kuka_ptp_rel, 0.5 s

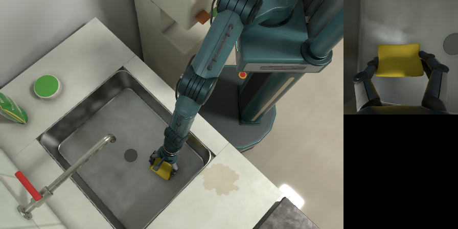R joints -32 -29 111 51 17 -6 76, 386 426 682, 23 34 -91, 84 -55 0, 75, tips 0 -48 122, 10 40 123, -10 42 123. Torso joints 791. Camera 363 597 1849, -1 -31 -95, -100 -1 1

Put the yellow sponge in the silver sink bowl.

PTP_REL {A1 -5.20, A2 7.53, A3 6.70, A4 -10.03, A5 0.16, A6 3.85, A7 -2.43}
GRIP(60.1)
